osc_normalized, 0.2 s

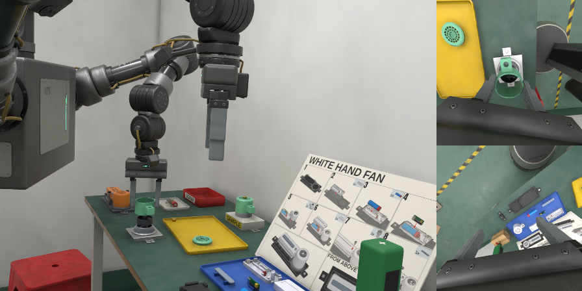R 496 -394 330, 0 0 -100, 0 100 0, 110. L 347 96 97, 0 0 -100, -100 -6 0, 54. Camera 454 -1014 414, 8 99 -13, 100 -7 6

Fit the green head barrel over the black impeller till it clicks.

[0.000, 0.000, 0.000, 0.000, 0.000, 0.000, -1.00, 0.004, -0.008, -0.046, 0.000, 0.000, 0.000, 0.22]
